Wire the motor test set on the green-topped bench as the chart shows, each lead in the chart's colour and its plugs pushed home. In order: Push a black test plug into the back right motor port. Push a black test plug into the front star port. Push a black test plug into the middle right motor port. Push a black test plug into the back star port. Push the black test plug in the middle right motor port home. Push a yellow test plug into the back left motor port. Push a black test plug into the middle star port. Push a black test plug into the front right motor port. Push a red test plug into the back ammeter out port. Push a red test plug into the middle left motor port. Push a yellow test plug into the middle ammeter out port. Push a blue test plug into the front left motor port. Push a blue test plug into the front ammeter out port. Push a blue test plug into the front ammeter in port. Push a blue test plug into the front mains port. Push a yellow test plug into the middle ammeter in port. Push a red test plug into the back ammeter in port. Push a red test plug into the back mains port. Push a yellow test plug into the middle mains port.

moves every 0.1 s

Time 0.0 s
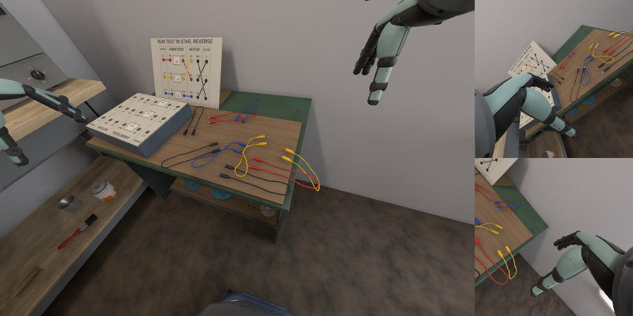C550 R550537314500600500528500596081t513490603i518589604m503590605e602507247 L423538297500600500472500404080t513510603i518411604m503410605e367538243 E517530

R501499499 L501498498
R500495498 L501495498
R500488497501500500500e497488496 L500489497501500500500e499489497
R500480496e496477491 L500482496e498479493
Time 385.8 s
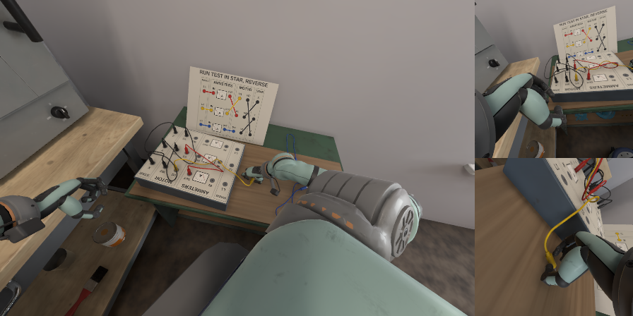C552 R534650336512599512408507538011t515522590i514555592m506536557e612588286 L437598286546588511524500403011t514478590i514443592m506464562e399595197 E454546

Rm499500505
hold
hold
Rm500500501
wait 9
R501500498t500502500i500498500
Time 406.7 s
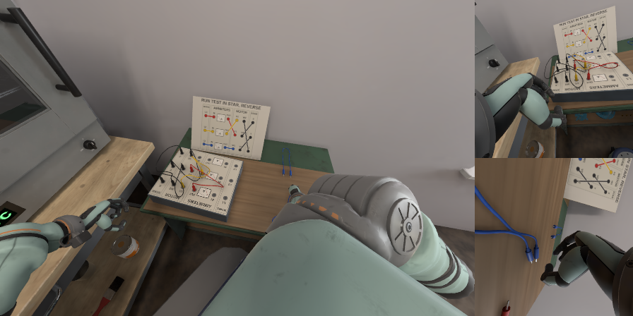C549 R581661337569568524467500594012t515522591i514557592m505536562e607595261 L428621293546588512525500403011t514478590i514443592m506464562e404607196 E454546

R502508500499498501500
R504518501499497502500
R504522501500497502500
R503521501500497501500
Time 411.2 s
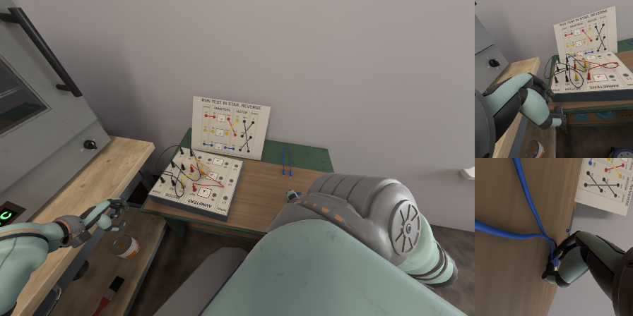C549 R582673339566570527462500593005t514525590i515547593m505536562e606597265 L428621293546588512525500403011t514478590i514443592m506464562e404607196 E454546

Rt500501500i501496498
Rt501505498i502493496m500500498
Rt501509496i502489493m500500497
Rt501510496i502487493
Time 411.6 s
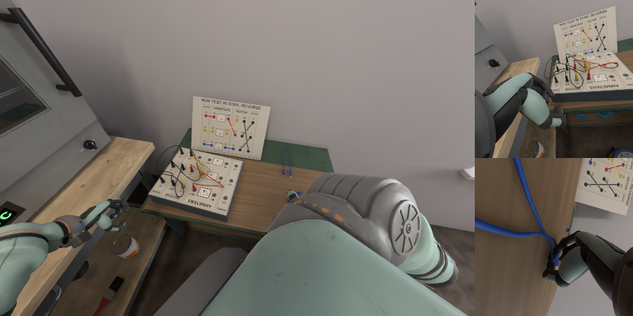C549 R583673339566570527462499593002t515527589i518547592m505537560e606597265 L428621293546588512525500403011t514478590i514443592m506464562e404607196 E454546

Rm500500497
Rm500500497
hold
Rt501509496m500500497
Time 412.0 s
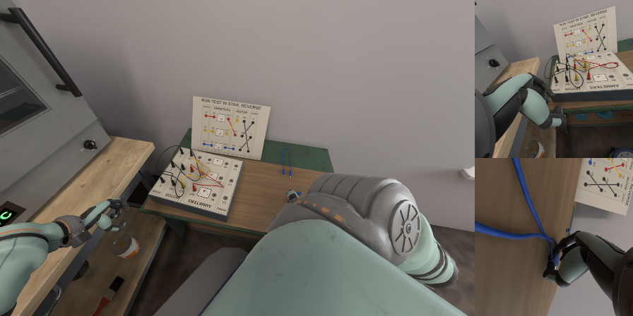C549 R583673339566570527462500593002t514527590i517547592m505537557e606597265 L428621293546588512525500403011t514478590i514443592m506464562e404607196 E454546

hold
hold
R501490498m500500498
R498475499498499502500
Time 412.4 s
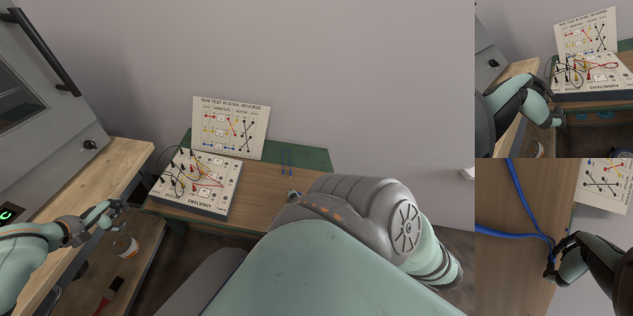C549 R582670338565571526462500593002t514527590i517546593m505537554e606596264 L428621293546588512525500403011t514478590i514443592m506464562e404607196 E454546

R490461504497498507500t501509496m500501498
R483452507495496512500t501508497i500490494e520466512
R478448509493495515500t502509496e522458521
R475447510492495516500t502510496i500489493e519456524
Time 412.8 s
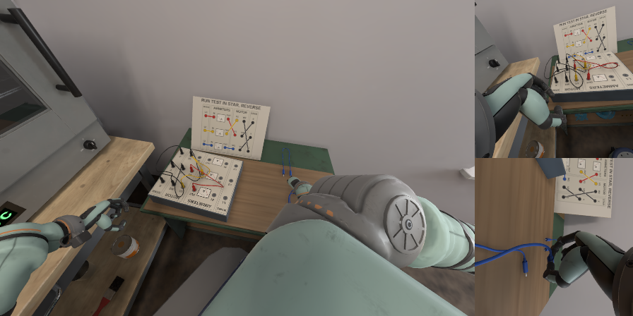C549 R574650342549584523457501590002t514527590i519545593m505538553e614582269 L428621293546588512525500403011t514478590i514443592m506464562e404607196 E454546

R472449511492494517500t502510495e513456529
R467456513492494517500e510459533
R458472516491494517500t502511495
R450488519491494516500
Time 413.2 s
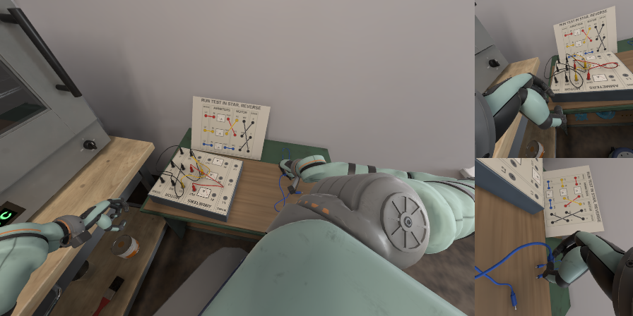C549 R556635348524596514448501585003t514526591i516545593m505538553e618566284 L428621293546588512525500403011t514478590i514443592m506464562e404607196 E454546

R447496521491495516500
R446498522490495516500
R446498521490494515500
R446497521490494515500
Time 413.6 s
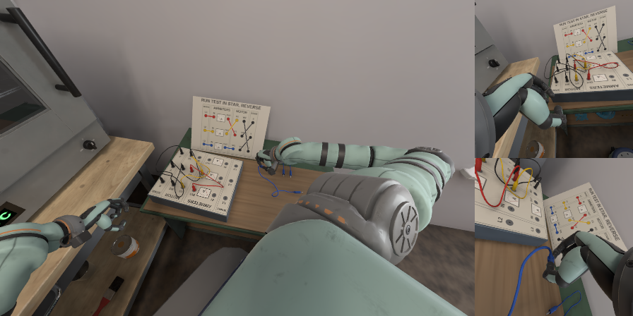C549 R531635357501600499441501581003t514526591i516545593m505538553e610568305 L428621293546588512525500403011t514478590i514443592m506464562e404607196 E454546

R446497521490495516500
R446498521489495515500
R447499521489495515500
R447498522489495515500e465520530
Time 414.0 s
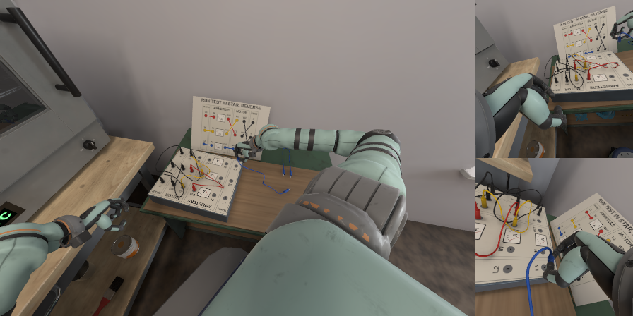C549 R507635366480596482435501576003t514526591i516545593m505538553e597571324 L428621293546588512525500403011t514478590i514443592m506464562e404607196 E454546

R446499522489495514500e462529525
R446499521489495514500e457534521
R446500521488495514500e451536518
R445500520488495513500e445536515
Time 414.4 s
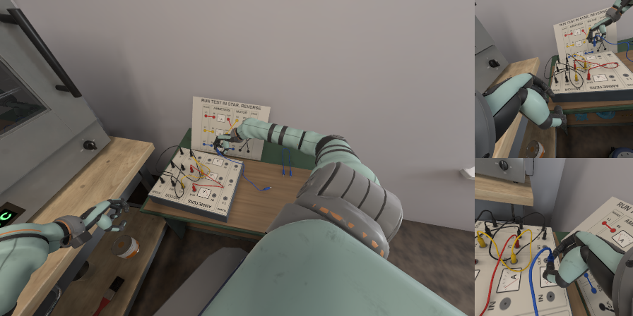C549 R483635375464585462429501570002t514526591i516545593m505538553e578585333 L428621293546588512525500403011t514478590i514443592m506464562e404607196 E454546

R447503519488495512500
R452508517489495512500
R463517512491496510500
R475524507494497507500
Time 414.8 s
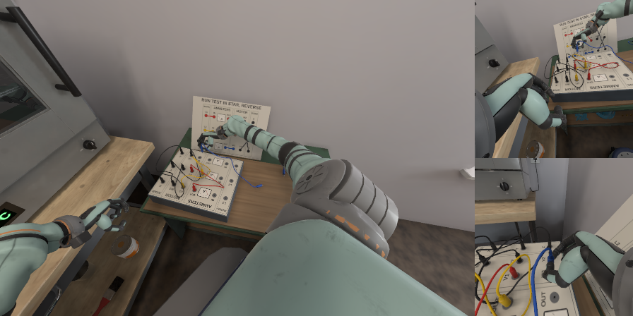C549 R464640382454570446424500565003t514526591i516545593m505538553e553597337 L429621293546588512525500403011t514478590i514443592m506464562e404607196 E454546

R484523503496498504500t500511495
R490517500497499502500
R495509499
hold
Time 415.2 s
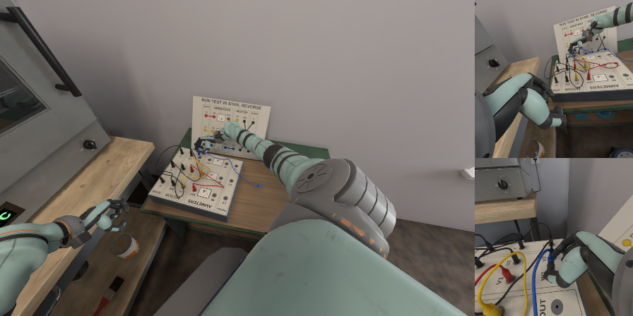C549 R461647383453567442423500563003t513526591i516545593m505538553e540599336 L429621293546588512525500403011t514478590i514443592m506464562e404607196 E454546

Rt501509495i502490493
Rt501506497i501493495
Rt501505498i501494496
hold
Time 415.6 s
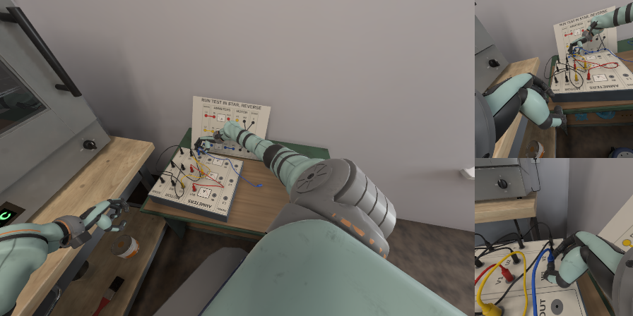C549 R460647383453567442423500563003t513526591i515546593m505538553e540599336 L429621293546588512525500403011t514478590i514443592m506464562e404607196 E454546

R500498498
hold
hold
R500498498
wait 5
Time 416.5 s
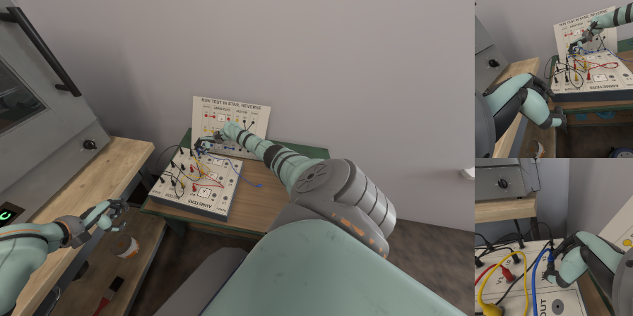C549 R460647382453567442423500563003t513526591i515546593m505538553e540599336 L429621293546588512525500403011t514478590i514443592m506464562e404607196 E454546

R500499501503500501500
R499500502505500502500
R499502501504500501500
R500504500
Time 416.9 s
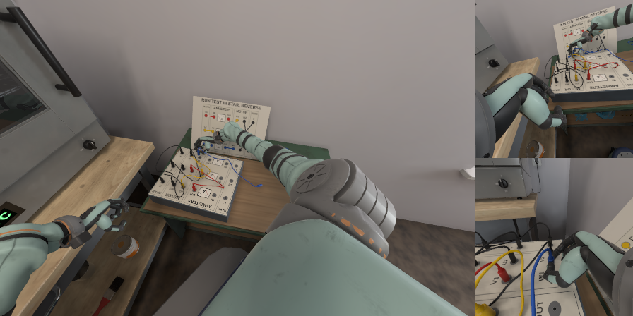C549 R460648383452569445423496563003t513526591i515546593m505538553e539600336 L429621293546588512525500403011t514478590i514443592m506464562e404607196 E454546

R500504499
R500503498
R500503498
R501503498t500506497i502493496
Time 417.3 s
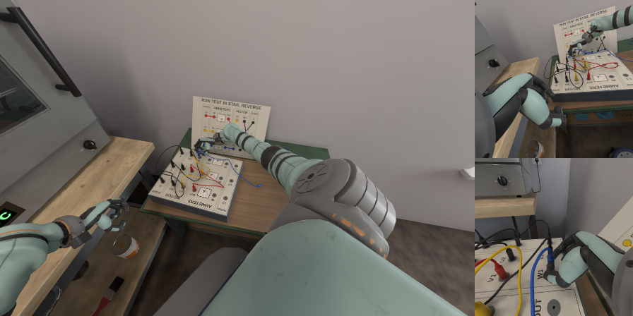C549 R460650384452569446423496563003t514526591i515546593m505538553e538600336 L429621293546588512525500403011t514478590i514443592m506464562e404607196 E454546

Rt500507497i502492496
R500502499t499508496i501491495
Rt500509496
Rt500510495i500490494
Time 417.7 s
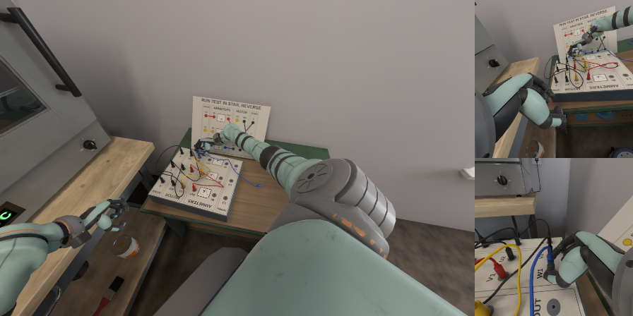C549 R460650384452569446423496563003t513526590i516546593m505538553e537600336 L428621293546588512525500403011t514478590i514443592m506464562e404607196 E454546

Rt500511495i502488493
hold
R500498498
R500495498i501489493
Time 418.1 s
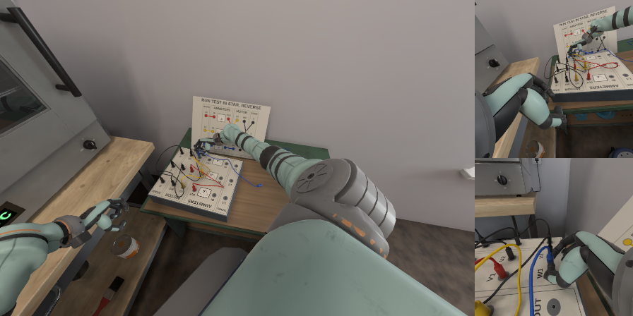C549 R460650384452569446423496563003t513526590i517546593m505538553e537600336 L429621293546588512525500403011t514478590i514443592m506464562e404607196 E454546

R501493499t501510495
R501493499t502506497i501492495
R500495498t501505498i501493496
R500496498
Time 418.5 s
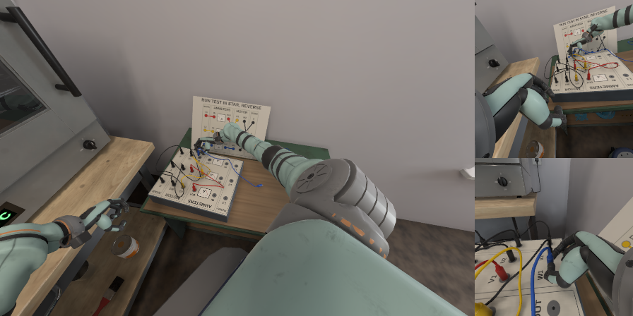C549 R460649384452569446423496563003t512526591i516545593m505538553e539600335 L429621293546588512525500403011t514478590i514443592m506464562e404607196 E454546

Ri501494496
Rt501505497
hold
hold
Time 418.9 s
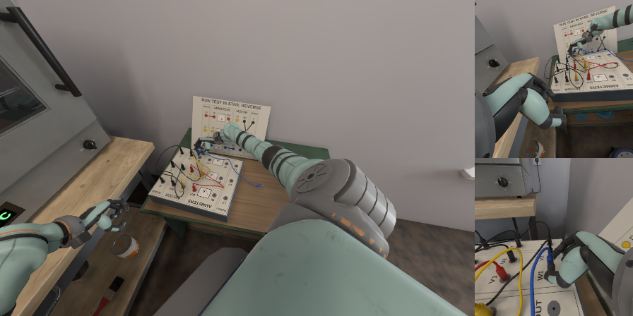C549 R460648384452569446423496563003t512526591i516545593m505538553e539600336 L429621293546588512525500403011t514478590i514443592m506464562e404607196 E454546

R501499499500500501500
R501500500500500502500
R501501500
R500503499
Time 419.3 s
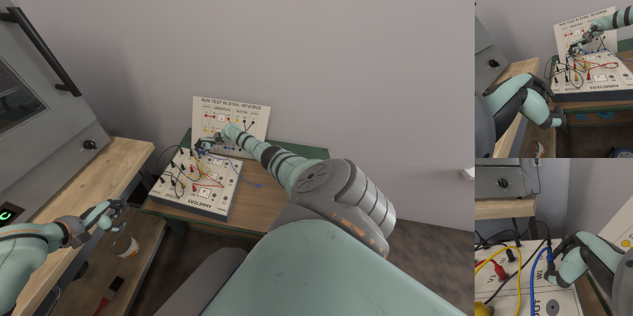C549 R460649384451568446423495563003t512526591i516545593m505538553e538600335 L429621293546588512525500403011t514478590i514443592m506464562e404607196 E454546

R500503498
R500502499
Rt501506497
Rt501507497i501493496
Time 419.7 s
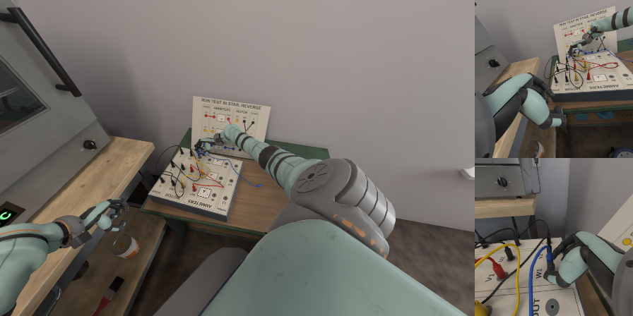C549 R460651385451568446423494563003t513526590i516545592m505538553e536600336 L429621293546588512525500403011t514478590i514443592m506464562e404607196 E454546

R501500498t501508496i502492495
Rt501509496i502491495
Rt501510495i501490494
Rt501507497i496495497
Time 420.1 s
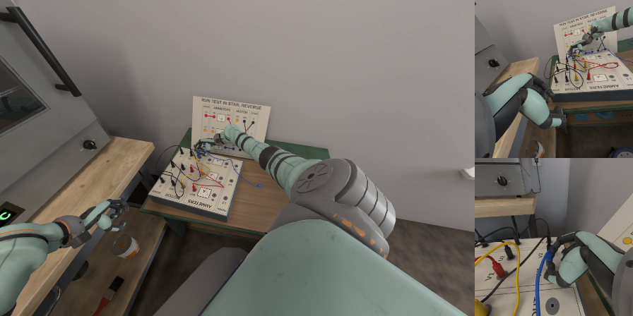C549 R460651384451568446423495563002t512526590i519545592m505538553e536600335 L429621293546588512525500403011t514478590i514443592m506464562e404607196 E454546

Ri498494497
R501497498t503507497i502492496
R500493499t502504499i501495497
R500492499t502505499i500495497
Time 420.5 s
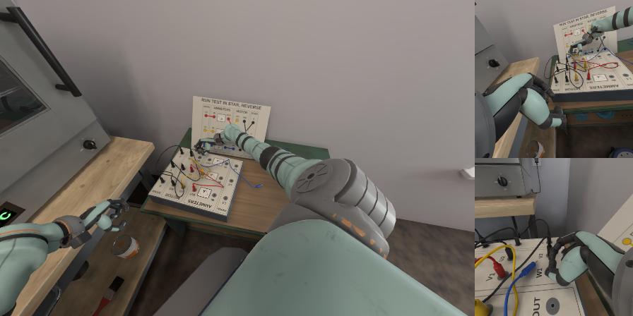C549 R460650384451568446423495563000t514532588i518540590m505538553e537600335 L429621293546588512525500403011t514478590i514443592m506464562e404607196 E454546

R500494499t501507498i499495497
Rt502508497i501494496
Ri501493495
Rt502508497
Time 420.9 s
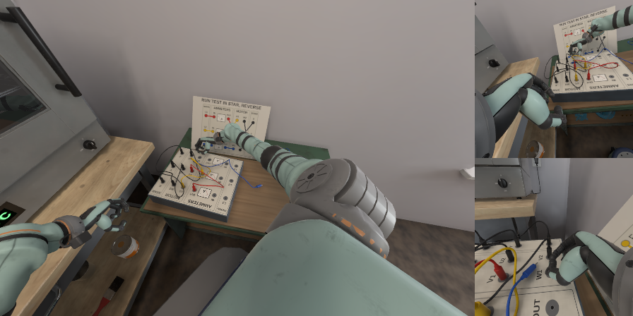C549 R460649384451568446423495563000t514533589i516540591m505538553e538600335 L429621293546588512525500403011t514478590i514443592m506464562e404607196 E454546

Rt502508496i502493495
Rt502504498i501496497m500501498
Rt501500500i500500499m500500498
R505490497503501498500t501498500i500503500m500499500 L503495507500500501500
R510479495506503495500t501494501i499509501m500499505 L506490518500500502500
R519473492509506491500t500490501i498514501m500499509 L510485529499500503500
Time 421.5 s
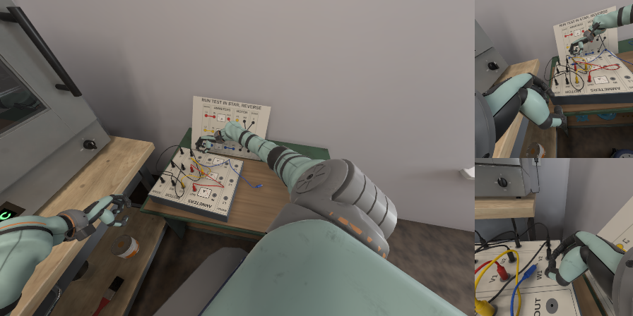C549 R463645384453573450424495565000t514531589i516544591m505537553e546600335 L430619297544589511525500403011t514478590i514443592m506464562e404605201 E454546

R527471487513507487500t500491501i498513501m500500510 L513481539499500503500
R533479482515508485500m500500506 L514478546500500504500
R537490480515509483500 L514476548500500505500
R539495479515508482500e537477495 L514476549499499505500
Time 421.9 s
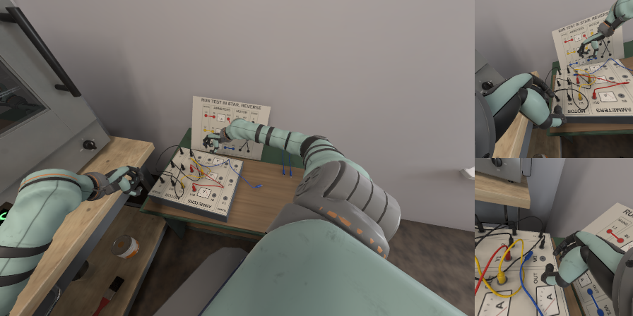C549 R476638378467591474432496573012t514522590i514557592m506537562e571587336 L435611317539591509524500403011t514478590i514443592m506464562e405597223 E454546

R539497479515508481500t500501500 L514476549500499505500
R539498480514509480500t500501500i500499499 L515477547500500505500e517465547
R539498481514510480500 L514478545500500505500e518461543
R539498481514509479500 L511486540501499504500e522469535
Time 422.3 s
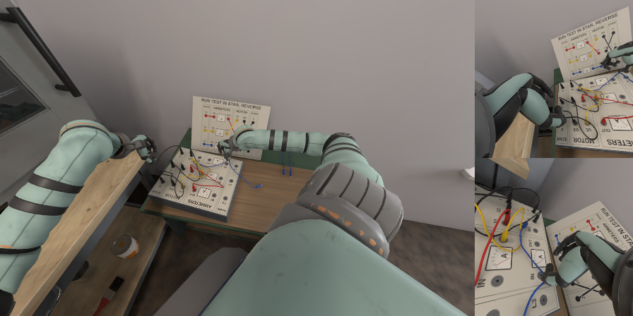C549 R492638370489599496440497580011t514523590i514556591m506537562e583582332 L441602336534594507524499403011t514478590i514443592m506464562e413581244 E454546

R540498482513509478500 L509498532501499503500e523481526
R540498482512510477500 L506507522e520491517
R539500481511510476500 L503512512e514500509
R539502482511509476500 L501509505
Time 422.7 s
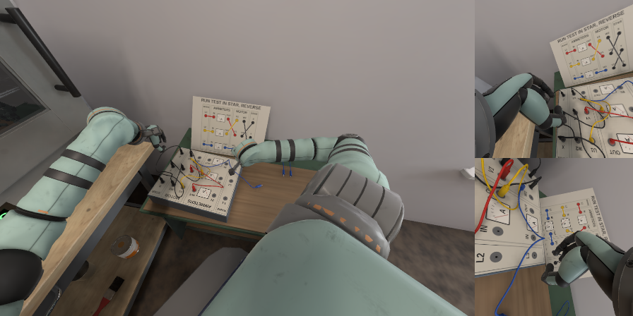C549 R513638362526595516453498588011t514523590i514556591m506537562e586581329 L444604350530595507524499403011t514478590i514443592m506464562e421576252 E454546

R539508482510509476500
R535520485508508479500
R528535488506506483500 L500499498500500501500
R522539490504505486500
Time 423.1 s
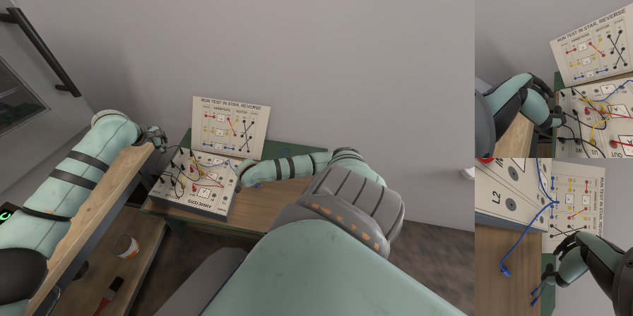C549 R529647356554581522463499593011t514523590i514556591m506537562e586591324 L444605350530595508525500403011t514478590i514443592m506464562e421577253 E454546

R517534492503504489500e493521490
R513527493503502492500
R509519494502502495500
R506510496501501497500
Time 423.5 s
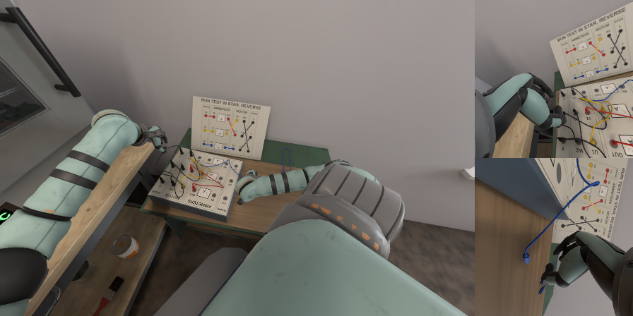C549 R535659353564573523466500594011t514523590i514556591m506537562e584598319 L444605350530595507525500403011t514478590i514443592m506464562e421577252 E454546

hold
R500499499
hold
hold
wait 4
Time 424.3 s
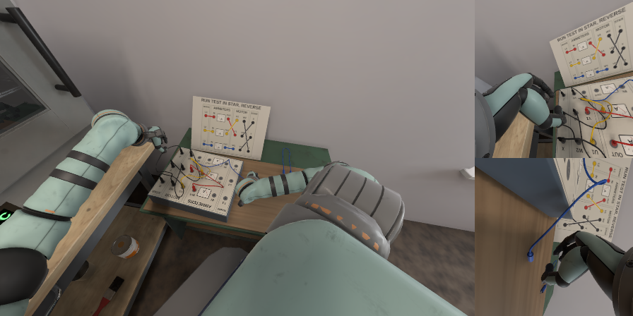C549 R536661353565572523467500594011t514523590i514556591m506537562e584599319 L444605350530595508525500403011t514478590i514443592m506464562e421577253 E454546

R500503498498495505500
R501508497495489511500
R501510496494487513500
R501511496493487514500 L500498498
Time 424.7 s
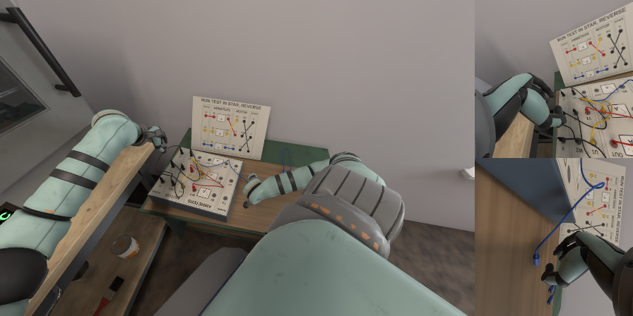C549 R535664352552581527455500589011t514523590i514556591m506537562e588590323 L444605350530595508525500403011t514478590i514443592m506464562e422577253 E454546

R503513498493488511500
R505514499495491508500
R505512501
R504508502499499502500
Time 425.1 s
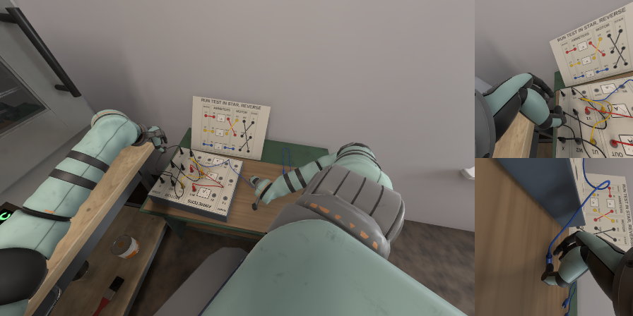C549 R537671353539588526444500583011t514523590i514556591m506537562e590584324 L444605350530595508525500403011t514478590i514443592m506464562e421577252 E454546

R502504500
hold
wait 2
Rt500504500i500496500
hold
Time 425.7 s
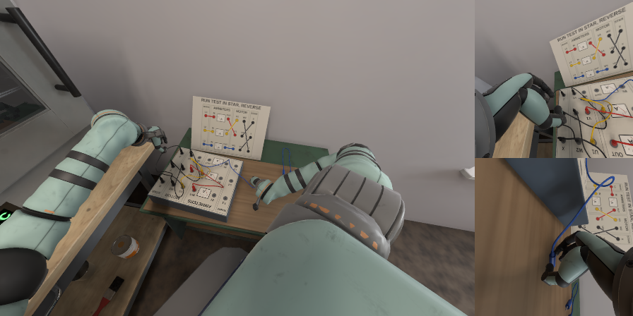C549 R537673353538589526443500582010t514523590i514555591m506537562e590584324 L444605350530595508525500403011t514478590i514443592m506464562e421577252 E454546

Ri500496500
Rt500502500i500496500
Rt500502500i500496500
Ri500495500
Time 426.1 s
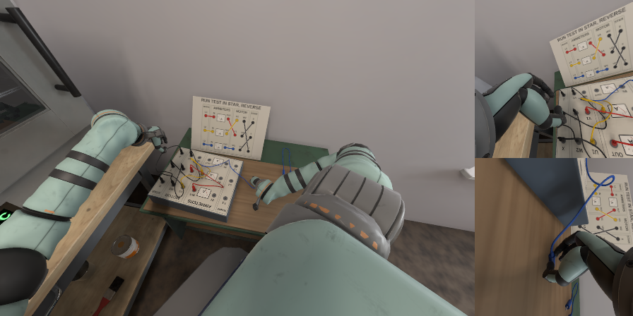C549 R537673353538589526443500582004t514527590i515550591m506537562e590584324 L444605350530595508525500403011t514478590i514443592m506464562e421577252 E454546

Rt500502500i500495500
Rt500499499i500499499
Rt501503498i501497498m500500499
Rt501507496i501494496m500500497
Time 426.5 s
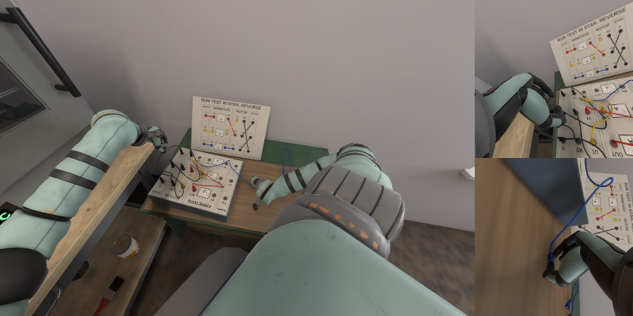C549 R537673353538589526443500582003t514527590i515548592m506537562e590584324 L444605350530595508525500403011t514478590i514443592m506464562e421577252 E454546

Rt501508496i501493496
Rt501509496i502492496m500500497
Ri502491496m500500497
hold
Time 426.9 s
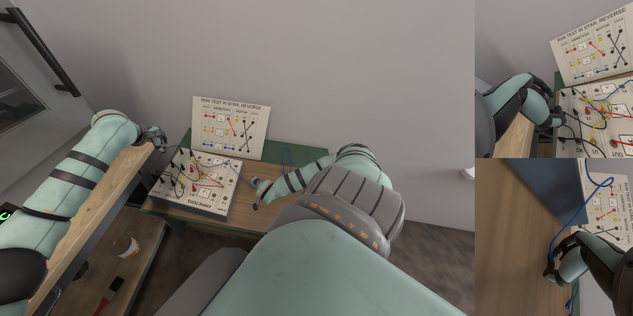C549 R537673353538589526443500582002t515528590i517548591m506537558e590584324 L444605350530595508525500403011t514478590i514443592m506464562e421577252 E454546

Rt501510496m500500497
Ri500490495
Rt501508496i500492495
Rt501503498i501497498m500500501
